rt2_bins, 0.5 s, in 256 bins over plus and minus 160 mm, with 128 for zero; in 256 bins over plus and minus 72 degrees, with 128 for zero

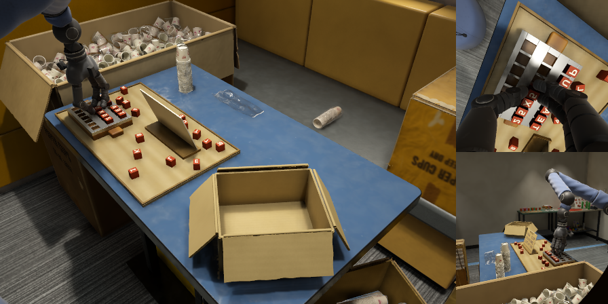R 583 -506 816, 7 -6 -100, 96 -26 8, 12, tips 0 -19 176, 15 11 176, -15 21 178. Base. Camera -432 -1117 1492, 77 13 -62, 16 -99 0

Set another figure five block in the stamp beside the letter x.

0 131 127 144 129 128 129 230 128 127 128 128 129 128 128 129 128 128 128 128
